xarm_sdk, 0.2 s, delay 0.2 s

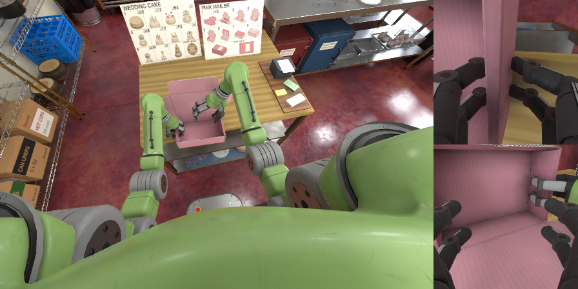R 517 -37 922, 0 50 -87, 0 87 50, 92, tips 19 -57 147, 18 51 147, -18 52 147, -18 -52 147. L 520 120 806, 0 -17 -99, -1 99 -17, 4, tips 18 11 143, 18 -9 142, -18 -10 142, -18 10 143. Base. Camera 92 -11 1516, 41 -8 -91, -19 -98 0
right.set_servo_cartesian([517.1, -37.4, 921.7, 150.2, 0.0, -179.8])
right.set_gripper_position(622)
right.move_thumb(18.5, -57.1, 147.1)
right.move_index(18.4, 51.1, 146.7)
right.move_middle(-18.4, 52.2, 147.0)
right.move_ring(-18.4, -51.5, 146.7)
left.set_servo_cartesian([520.1, 120.2, 806.1, -170.1, 0.1, -179.7])
left.set_gripper_position(27)
left.move_thumb(18.1, 10.9, 142.7)
left.move_index(18.4, -9.1, 142.0)
left.move_middle(-18.4, -9.8, 142.3)
left.move_ring(-18.4, 9.9, 142.7)
base.move(0.0, 0.0, 0.0)

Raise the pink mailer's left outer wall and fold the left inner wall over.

right.set_servo_cartesian([516.3, -40.0, 920.6, 153.6, -0.2, -179.8])
right.set_gripper_position(429)
right.move_thumb(18.5, -42.3, 146.6)
right.move_index(18.4, 28.5, 144.6)
right.move_middle(-18.4, 28.2, 144.4)
right.move_ring(-18.4, -29.0, 144.6)
left.set_servo_cartesian([517.7, 122.3, 806.2, -170.0, 0.0, -179.7])
left.set_gripper_position(0)
left.move_thumb(18.1, -7.2, 132.7)
left.move_index(18.4, 16.4, 126.5)
left.move_middle(-18.4, 17.7, 125.8)
left.move_ring(-18.4, -19.7, 124.1)
base.move(-0.1, 0.0, 0.0)
